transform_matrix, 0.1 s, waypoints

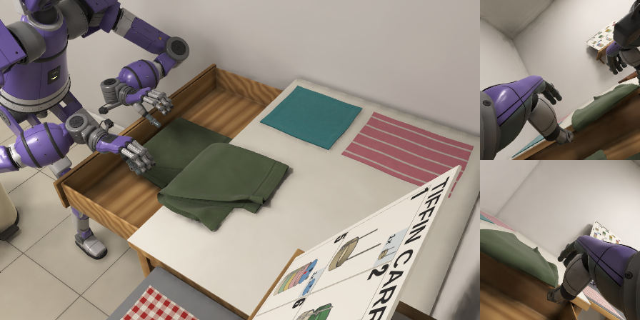R 589 -142 873, 71 4 -71, 71 3 71, 64, tips 15 7 124, 21 86 126, 4 86 125, -13 87 122. L 485 48 881, 85 3 -53, -53 -2 -85, 68, tips 15 -5 124, 22 -88 125, 4 -88 125, -13 -89 121. Base. Camera 1352 -728 1744, -43 59 -68, 82 57 -3
right matrix: -0.050 0.706 0.706 0.589 0.999 0.034 0.037 -0.142 0.002 0.707 -0.707 0.873; gripper: 0.064; thumb: 0.015 0.007 0.124; index: 0.021 0.086 0.126; middle: 0.004 0.086 0.125; ring: -0.013 0.087 0.122
left matrix: 0.036 -0.531 0.846 0.485 -0.999 -0.019 0.030 0.048 0.000 -0.847 -0.532 0.881; gripper: 0.068; thumb: 0.015 -0.005 0.124; index: 0.022 -0.088 0.125; middle: 0.004 -0.088 0.125; ring: -0.013 -0.089 0.121
base: 0.000 0.000 0.000

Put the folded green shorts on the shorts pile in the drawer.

right matrix: -0.051 0.709 0.703 0.592 0.999 0.041 0.032 -0.141 -0.006 0.704 -0.710 0.869; gripper: 0.065; middle: 0.004 0.087 0.125
left matrix: 0.037 -0.526 0.850 0.498 -0.999 -0.019 0.032 0.048 -0.001 -0.850 -0.526 0.876; ring: -0.012 -0.089 0.121
